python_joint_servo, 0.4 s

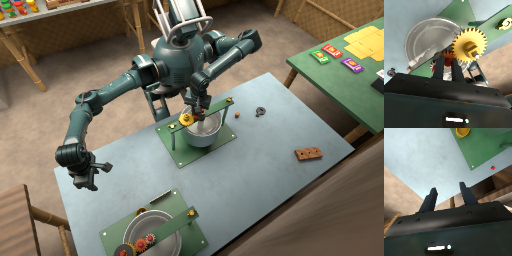R joints 120 66 -99 51 -93 111 -84, 439 -602 282, 0 -1 -100, 93 -38 0, 55. L joints 129 -2 -103 89 -50 79 34, 348 -96 252, 0 -1 -100, -74 -67 0, 17. Torso joints 256. Base. Camera 839 -469 1061, -45 32 -84, 53 85 5
right.servo_j([2.089, 1.151, -1.733, 0.896, -1.616, 1.944, -1.466])
right.gripper.move(0.055)
left.servo_j([2.255, -0.040, -1.805, 1.546, -0.865, 1.374, 0.595])
left.gripper.move(0.017)
torso.move(0.256)
base.move(0.000, 0.000, 0.000)

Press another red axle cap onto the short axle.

right.servo_j([2.094, 1.150, -1.733, 0.894, -1.617, 1.948, -1.466])
left.servo_j([2.253, -0.037, -1.802, 1.544, -0.862, 1.381, 0.594])
left.gripper.move(0.000)
torso.move(0.255)
